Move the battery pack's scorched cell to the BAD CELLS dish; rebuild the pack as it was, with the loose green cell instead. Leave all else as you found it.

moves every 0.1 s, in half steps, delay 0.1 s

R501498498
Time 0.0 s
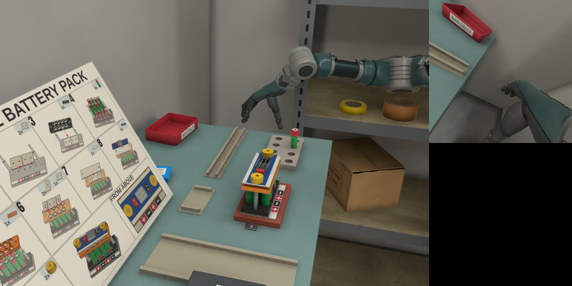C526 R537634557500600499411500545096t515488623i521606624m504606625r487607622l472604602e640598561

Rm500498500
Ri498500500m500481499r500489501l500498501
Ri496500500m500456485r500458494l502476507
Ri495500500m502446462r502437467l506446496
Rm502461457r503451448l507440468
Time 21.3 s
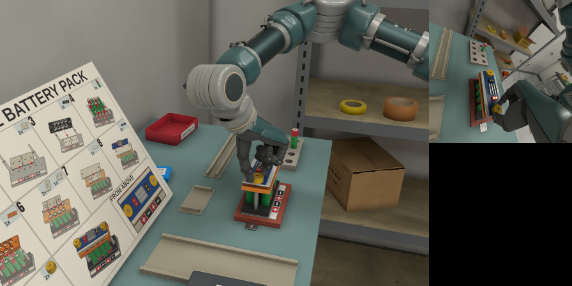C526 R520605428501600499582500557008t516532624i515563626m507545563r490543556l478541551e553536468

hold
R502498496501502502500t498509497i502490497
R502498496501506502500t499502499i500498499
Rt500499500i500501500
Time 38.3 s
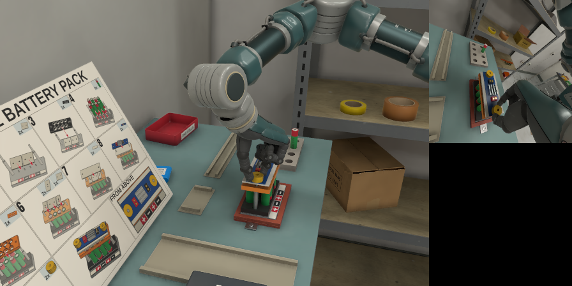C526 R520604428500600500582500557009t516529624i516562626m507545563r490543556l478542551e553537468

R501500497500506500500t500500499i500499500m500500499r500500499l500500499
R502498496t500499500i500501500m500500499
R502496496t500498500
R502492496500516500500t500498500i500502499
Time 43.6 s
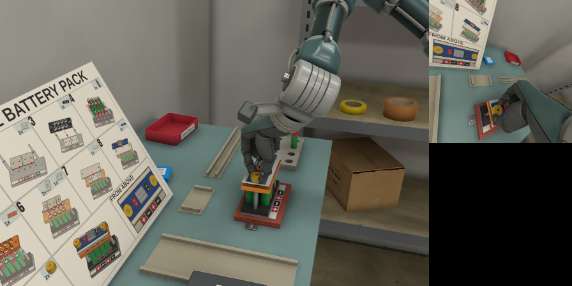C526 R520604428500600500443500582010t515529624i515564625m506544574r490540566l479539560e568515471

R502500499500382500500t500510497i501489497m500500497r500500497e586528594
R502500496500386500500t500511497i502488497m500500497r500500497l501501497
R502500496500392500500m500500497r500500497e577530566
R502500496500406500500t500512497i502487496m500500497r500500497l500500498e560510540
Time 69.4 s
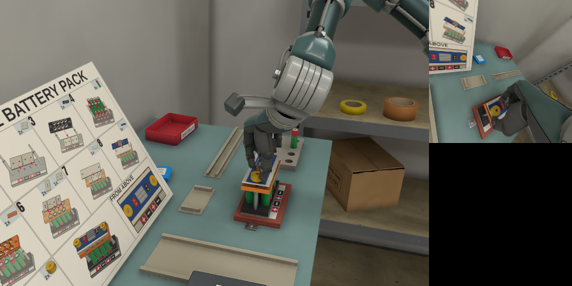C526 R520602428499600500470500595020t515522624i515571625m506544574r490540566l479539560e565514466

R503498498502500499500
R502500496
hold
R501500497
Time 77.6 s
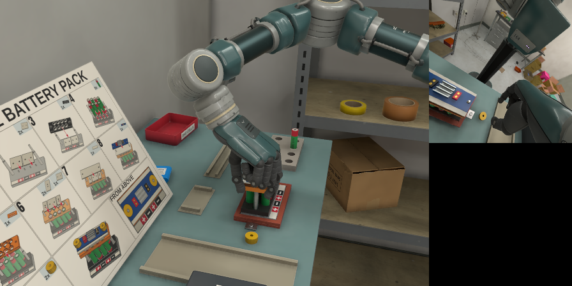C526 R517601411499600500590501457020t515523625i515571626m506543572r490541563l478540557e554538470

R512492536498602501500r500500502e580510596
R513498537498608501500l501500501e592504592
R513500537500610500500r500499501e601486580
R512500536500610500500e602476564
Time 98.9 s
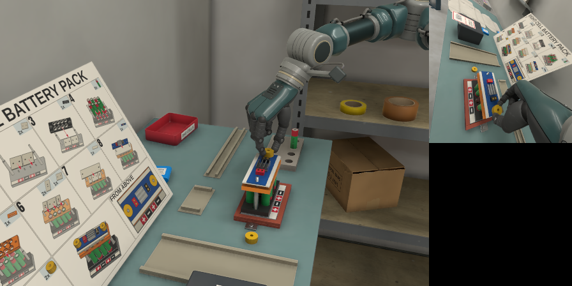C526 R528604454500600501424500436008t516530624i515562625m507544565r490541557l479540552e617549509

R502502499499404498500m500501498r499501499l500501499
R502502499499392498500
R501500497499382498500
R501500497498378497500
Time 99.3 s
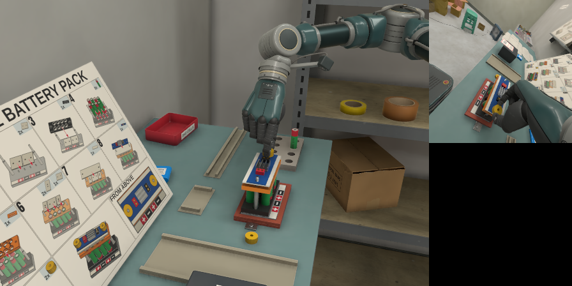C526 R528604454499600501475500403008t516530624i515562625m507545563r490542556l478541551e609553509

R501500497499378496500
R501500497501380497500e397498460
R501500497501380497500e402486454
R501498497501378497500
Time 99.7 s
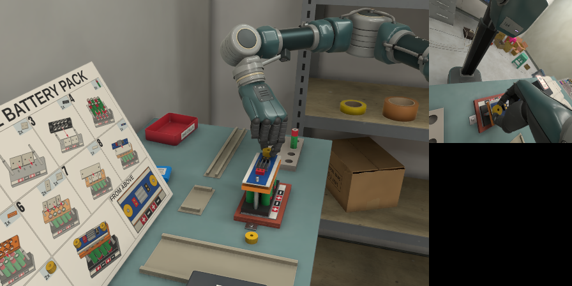C526 R528604454499600500564500423008t516530624i515562625m507545563r490542556l478541551e584554501

R499500496501378497500e424472450
R499500496501378497500e436440447
R499498496502380499500e450410442
R501498497502380499500e463418448
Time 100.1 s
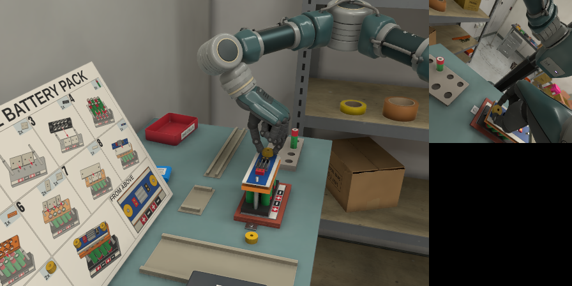C526 R528604454499600499599500486008t516530624i515562625m507545563r490542556l478541551e573548494

R501498497502392499500
R502498496501414497500e488478482
R502498496502444499500
R501498494502472499500
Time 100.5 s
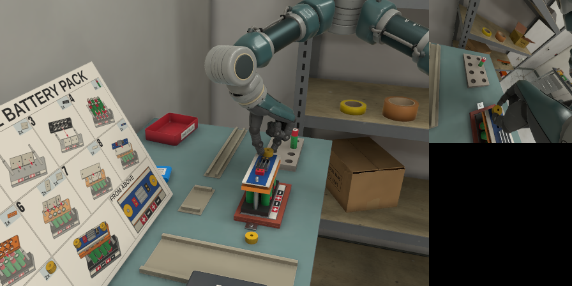C526 R528604454500600499586500551009t516530624i515561625m507545563r490542556l478541551e569537487

hold
hold
R502498496500504500500t499509498i502489497r500501500
R502498496500506500500t500503499i501496499
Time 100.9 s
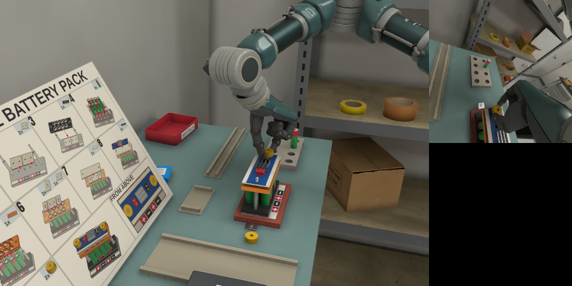C526 R528604454500600500582500557009t516530624i515562625m507545563r490542556l478541551e568536486

R501498497500506500500t500499500i500501500r500499500
R501494497500506500500t500499500r500499500
R501490497501524502500t500498500i499501500
R502486496501548502500t500498500i500502500
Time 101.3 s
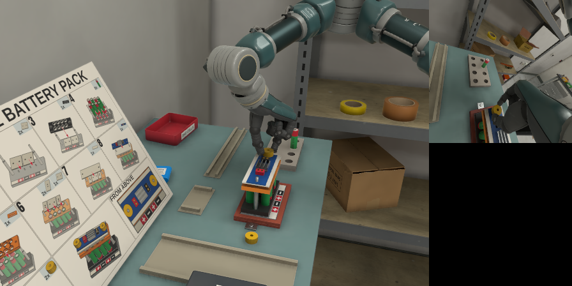C526 R528603454500600500587500550011t516528624i515564626m507545563r490542556l478541551e569536486

R501490497500580500500t500494500i500507499m500500502r500500501l500499501e508504509
R502494499500604500500t499495500r500498503l501498503e518506517
R502498499500616500500i500505500m500498507r500499506l501498505
R503500498500618500500m500498508r500499504e544512538
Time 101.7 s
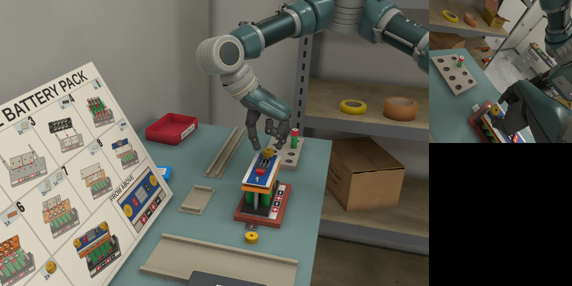C526 R528602454500600500599500486020t516523624i515570625m507544566r490540560l479539554e572537489

R503500498500618500500m500499507
R502498499501620502500m500500504r500500502l500500502e569504546
R503500498501620502500
R502500496501618502500m499500502r500500502l500500502e595522552
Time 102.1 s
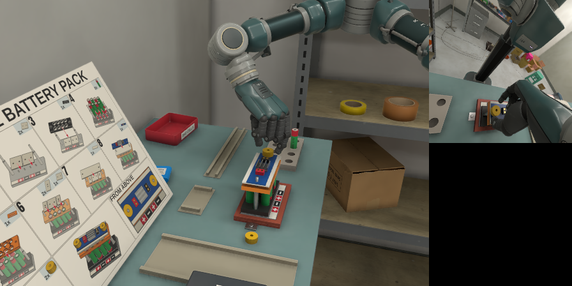C526 R528602454500600500564500424020t515522624i515571626m507543573r490540563l478539557e581538496

R502500496501618502500r500500502
R501500497499618503500r500500502l501500502e604510537
R502500496499618503500r500500502
R502500496501614502500e593492517
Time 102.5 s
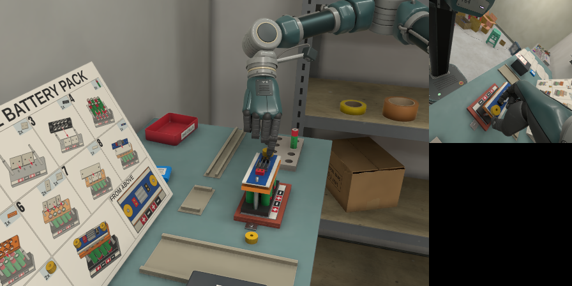C526 R528602454501600500487500401020t515522624i515571626m506543574r490540565l479539559e600541505

R502498496501602502500
R501498494501588502500e556478501
R501500494501580502500
R502498496501576502500e529482497
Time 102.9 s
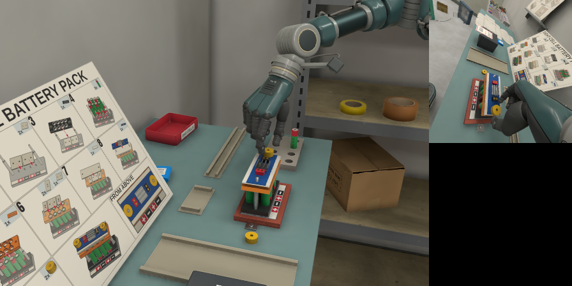C526 R528602454500600500423501436020t515522624i515571626m506543574r490540566l479539560e617537507

R502498496500574500500e517504503
R501500497500574500500e506520508
R499500498501578502500e487526506
R499498498501586502500e471518503
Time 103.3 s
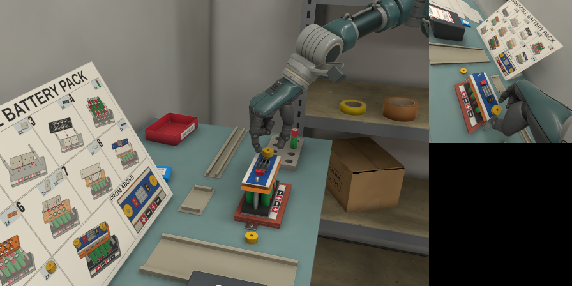C526 R528602454501600500403501476020t515522624i515571626m506543574r490540566l479539560e618537507

R499496498501592502500
R498498497501602502500
R498498497501610502500e399452464
R501498497500616500500
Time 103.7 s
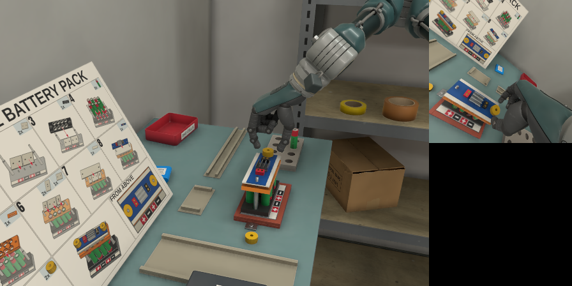C526 R528602454500600499409500541020t515522624i515571626m506543574r490540566l479539560e608537506

R502498499502616499500e388456443
R502498499502598499500
R501498497502574499500
R503498498502544499500
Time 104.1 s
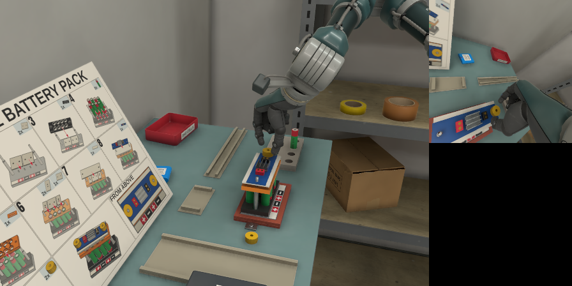C526 R528602454499600499464500593020t515522624i515571626m506543574r490540566l479539560e584528494

hold
hold
R501500497
hold
hold
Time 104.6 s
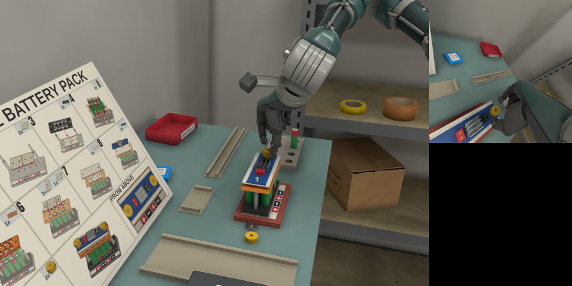C526 R528602454500600500471500596020t515522624i515571626m506543574r490540566l479539560e582528493

hold
R501508497t500504500i500495500
R501514497
R501512497t500504500i500495500
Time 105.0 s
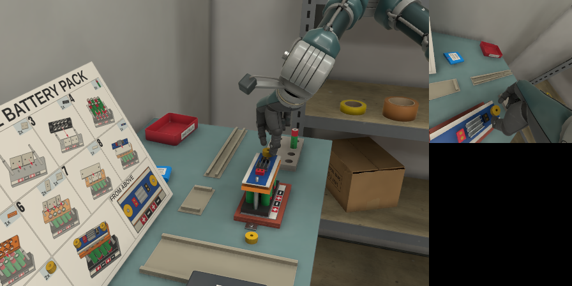C526 R528603454500600500471500596016t515525624i516568626m506543574r490540566l479539560e581529492

R501504497t500504500i500494500
hold
R502500496500496500500t500503500i500494500
R502500496500478500500t499500500i500497499
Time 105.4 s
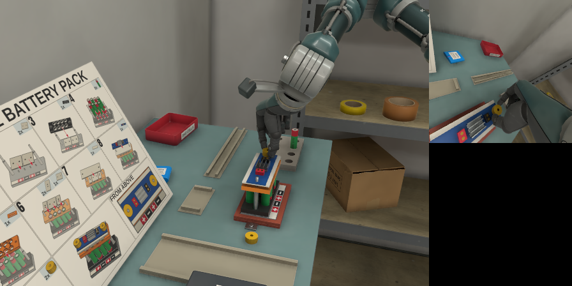C526 R528604454500600500471500596011t516528624i516564626m506543574r490540566l479539560e581529492

R502500499500452500500t500504499i501493498m500501499r500500499l500500499e543504525
R502500499500420500500t500509498i501488496m501500497r500500497l500500497
R502498496500396500500t501513496i502485495e601528555
R502498496500386500500t501511497i502488496m500500497r500500497l501500497
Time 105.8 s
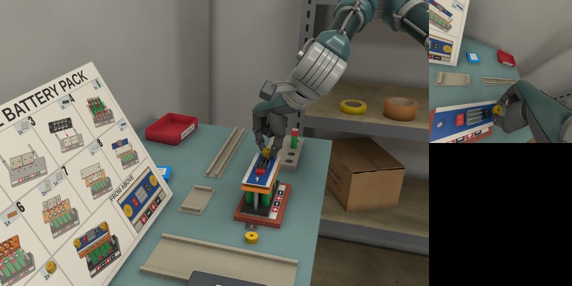C526 R528604454500600500436500577008t516530624i515562625m506543573r490540564l479539558e589530497

R502498496500384500500t500512496i502487495m500500497r500500497e619548549
R503500498500394500500m500500497l501501498
R502500496498404501500i502486496m500500497r500500497l500501498
R502500499497410499500m500500497l500500498
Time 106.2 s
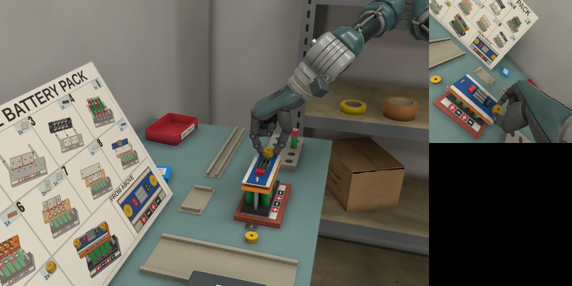C526 R528604454500600501400500503007t516531623i515562625m507544569r490540560l479540554e614541507

R502500499499414498500m500500497r500501497l500500498
R501500497500418500500
R501500497498418501500t500511497m500500497l500501498e502536506
R502500499497416499500e486552507
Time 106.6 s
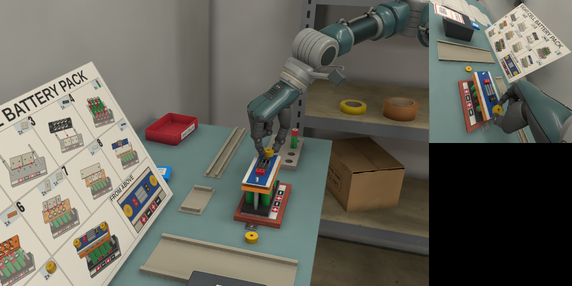C526 R528604454500600501412500453008t516530624i515561625m507544566r490541558l479540553e618544509

R502500499499412498500m500501498r500501499l500501499e467554505
R502500499502404499500e447546499
R502500499500392500500
R501500497499382498500t499512497m500501499r499501499l500501500
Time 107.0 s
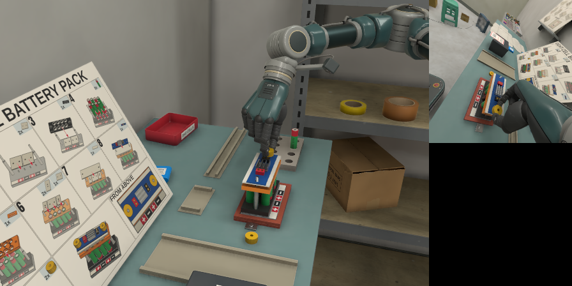C526 R528604454500600500456500410008t516530624i515561625m507545563r490541557l478541551e612553509

R501500497499378498500
R501500497502378499500e394506467
R501500497502380499500e396490459
R499500498502380499500
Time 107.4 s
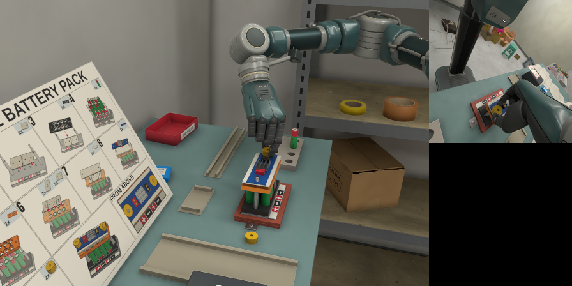C526 R528604454499600499537500407009t516529624i515561625m507545562r490542556l478542551e593556505

R499498498502378499500e413484452
R499498496502378499500e422458448
R499498496503378501500e435426445
R499498498504380499500e448414443
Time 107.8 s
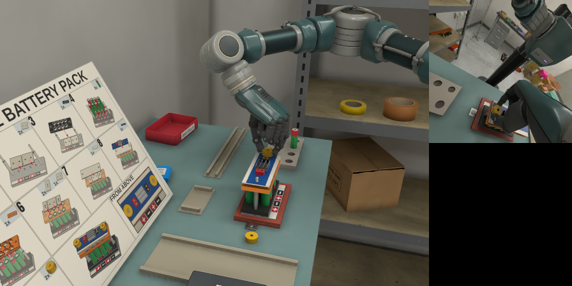C526 R528604454500600498597500475009t517530624i515561625m507545562r490542556l478542551e573548494

R499498498504378499500e462428451
R501498497503392501500e478454467
R501498497503414501500e490464478
R499498498503444501500e495466482
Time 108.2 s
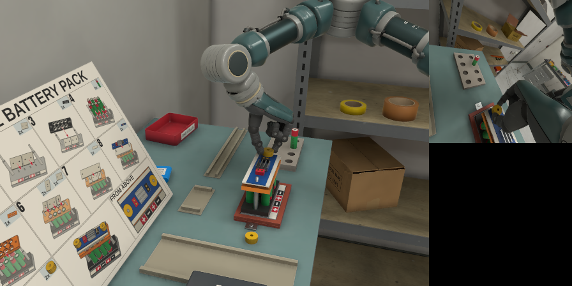C526 R528604454500600499589500546009t517530624i515562626m507545562r490542556l478542551e569537487

R499498496503472501500
hold
hold
R501498497503502501500t498509498i502489497r500501500
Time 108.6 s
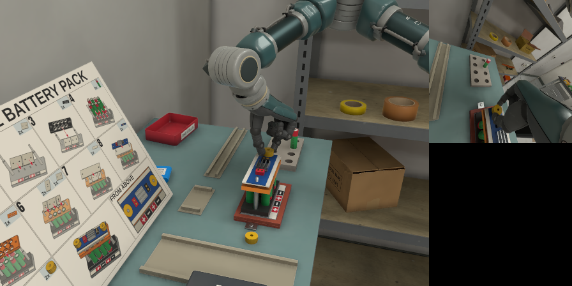C526 R528604454501600499582500557008t516530624i515562626m507545562r490542556l478542551e568534485

R501498497503506501500t499503499i500496499r500501500
R501496497t500499500i500501500r500499500
R501494497501506502500t500499500i500501500r500499500
R501488497501524502500t500498500i500501500
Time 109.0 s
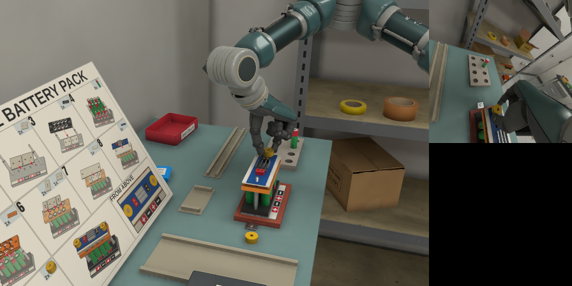C526 R528604454501600499584500554011t516529624i515564626m507545562r490542556l478542551e568534485

R500484500501548502500t500497500i500501500e504498502
R500488500501580502500t500494500i500506499m500500502r500500501l500499501e508502509
R500496500503604501500i500507499m500497504r500499504l500500503e517508518
R502500499501616502500t499497500m500499506l500499504
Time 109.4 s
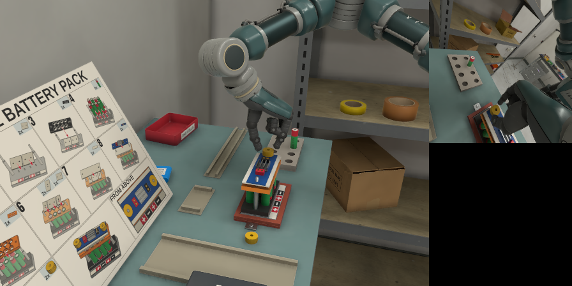C526 R528602453500600499599500517017t516525624i515568625m507545564r490542557l478541552e569534486

R502500499501618502500i500502500m500500506r500499507e541512537
R503500498500618500500t499499500m499500506l501498504
R502500496500618500500m499500505r500500504
R502500496501618502500m500499503r500500502l501499503
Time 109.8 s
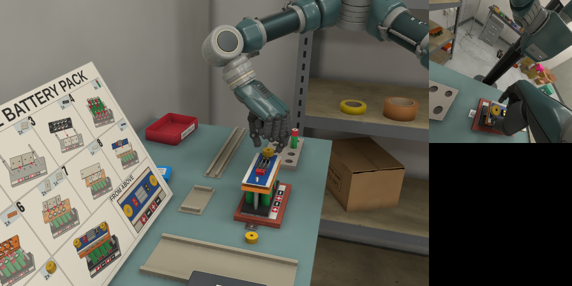C526 R528602454501600500579500439020t515523624i515572625m506544571r490540564l478540557e577536493

R502498496501620502500m500500502e594532555
R503498498501620502500
R503500498499618503500l500500501
R502498496501616504500e601500526
